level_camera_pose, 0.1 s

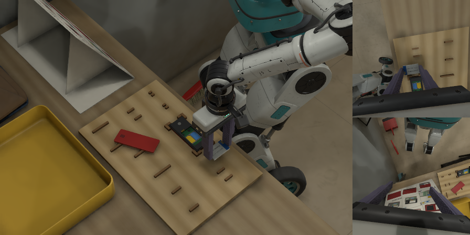R -180 947 1300, 0 100 0, 24 0 -97, 128. L 71 1209 842, 0 100 -1, -76 0 -65, 53. Camera 2041, -2 79 61, 100 3 0
R455737575500600500524500403128 L518802461500600499424500435053

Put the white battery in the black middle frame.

L515799463500600500449500414050
